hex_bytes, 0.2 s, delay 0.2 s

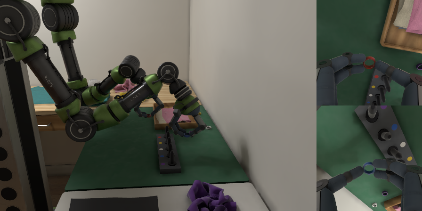R 93 424 878, 0 100 0, -89 0 46, 17, tips 0 -19 129, 12 15 131, -12 15 130. L -53 431 1094, 0 100 0, 99 0 14, 17, tips 0 19 129, 12 -15 130, -12 -15 130. Base. Camera 509, -1 33 94, 100 2 0

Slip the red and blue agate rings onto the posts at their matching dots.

8678697F97E6807772FBC80080080080080080080080080071889E7EC8057EA838FBE800800800800800800800800800800800800
